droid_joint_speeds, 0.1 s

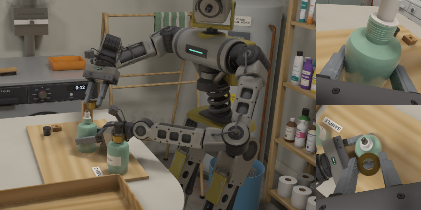R joints 67 23 -55 104 -128 90 34, 521 -32 168, 49 29 -82, 51 -86 0, 35. L joints 42 28 -60 91 -139 17 9, 566 -18 56, 64 -72 -26, -75 -66 0, 63. Torso joints 432. Base. Camera 1234 1238 653, -58 -75 -32, -80 60 4

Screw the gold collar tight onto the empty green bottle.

[0.16, -0.20, 0.02, -0.63, 0.30, -0.30, -0.79, 0.78, 0.00, 0.00, 0.00, 0.00, -0.01, 0.01, 0.00, 0.52, 0.000, 0.000, 0.000, 0.00]
